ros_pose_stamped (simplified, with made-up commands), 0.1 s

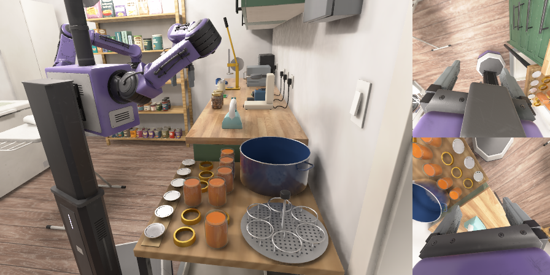R 371 -205 416, 0 0 -100, 0 100 0, 94. L 514 260 346, 0 0 -100, 0 -100 0, 94. Base. Camera -499 -932 586, 76 53 -36, 56 -83 -5
right_pose: {position: {x: 0.3706, y: -0.2046, z: 0.4161}, orientation: {x: -0.001, y: 1.000, z: 0.000, w: 0.001}}
right_gripper: {position: 0.0940}
left_pose: {position: {x: 0.5137, y: 0.2601, z: 0.3464}, orientation: {x: 1.000, y: 0.000, z: 0.000, w: 0.000}}
left_gripper: {position: 0.0940}
base: {forward: 0.0000, left: 0.0000, turn_left: 0.000}

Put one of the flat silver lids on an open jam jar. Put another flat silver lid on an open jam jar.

right_pose: {position: {x: 0.3707, y: -0.2056, z: 0.4160}, orientation: {x: -0.001, y: 1.000, z: 0.000, w: 0.001}}
left_pose: {position: {x: 0.5147, y: 0.2591, z: 0.3463}, orientation: {x: 1.000, y: 0.000, z: 0.000, w: 0.000}}
base: {forward: 0.0000, left: 0.0000, turn_left: -0.100}
